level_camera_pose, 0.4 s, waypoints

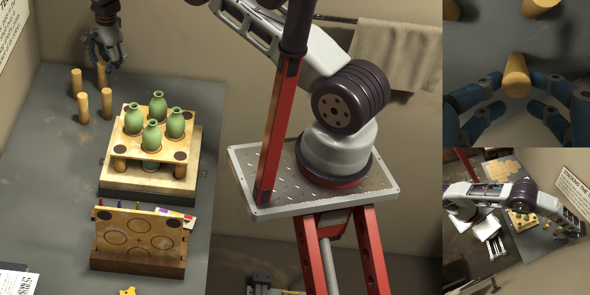R -218 1206 1521, 0 100 0, -79 0 61, 25, tips 19 -20 147, 18 21 147, -18 20 147, -18 -20 146. Base. Camera 2054, 7 70 71, 100 -9 0
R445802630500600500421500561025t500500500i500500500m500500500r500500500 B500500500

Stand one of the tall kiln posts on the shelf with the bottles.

R446798630500600500421500561008t500510496i500485495m500487495r500512495 B500499500
